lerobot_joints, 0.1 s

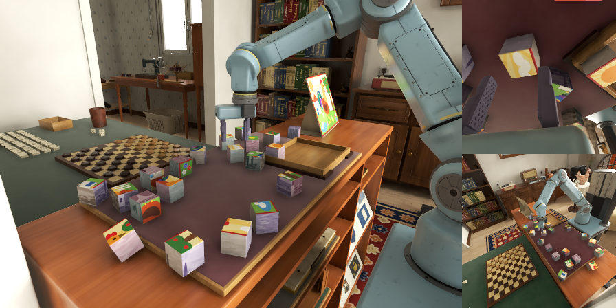R joints 34 36 53 97 -52 74 -135, 569 11 83, 0 1 -100, -60 -80 -1, 52. Torso joints 347. Base. Camera 123 633 309, 58 -74 -34, -78 -62 0
{"j1.pos": 33.6, "j2.pos": 36.3, "j3.pos": 52.6, "j4.pos": 96.6, "j5.pos": -52.0, "j6.pos": 74.3, "j7.pos": -135.5, "grip.pos": 72, "t1.pos": 347.2, "forward.pos": 0.0, "left.pos": 0.0, "turn_left.pos": 0.0}

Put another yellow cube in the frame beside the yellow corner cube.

{"j1.pos": 33.6, "j2.pos": 36.4, "j3.pos": 52.5, "j4.pos": 96.8, "j5.pos": -51.9, "j6.pos": 74.0, "j7.pos": -135.1, "grip.pos": 72, "t1.pos": 347.1, "forward.pos": 0.0, "left.pos": 0.0, "turn_left.pos": 0.0}
